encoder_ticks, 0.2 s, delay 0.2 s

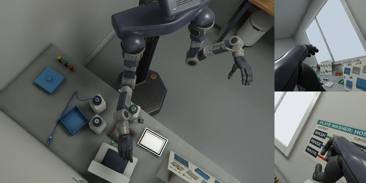R joints 28 14 7 100 41 -30 -29, 580 -427 313, 80 -11 -59, 54 -28 79, 14, tips 17 27 106, 17 68 107, 6 44 74, -10 40 66, -21 39 60. L joints 28 17 26 123 78 -85 -31, 440 279 421, 69 -47 -55, -58 9 -81, 96, tips 15 20 118, 21 -114 119, 4 -115 120, -13 -116 117, -28 -112 97. Torso joints 680. Base. Camera 630 -562 1652, -27 23 -94, 42 90 10
2363,2210,2126,3180,2515,1704,1717,14,17,27,106,17,68,107,6,44,74,-10,40,66,-21,39,60,2361,2236,2341,3443,2939,1082,1698,96,15,20,118,21,-114,119,4,-115,120,-13,-116,117,-28,-112,97,680,0,0,2048

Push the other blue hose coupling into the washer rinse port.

2339,2183,2219,3152,2333,1762,1942,14,17,26,107,18,68,107,7,44,74,-10,40,66,-21,39,59,2361,2236,2341,3442,2939,1082,1698,96,16,20,118,21,-115,119,4,-115,120,-13,-116,117,-28,-112,97,680,0,0,2048
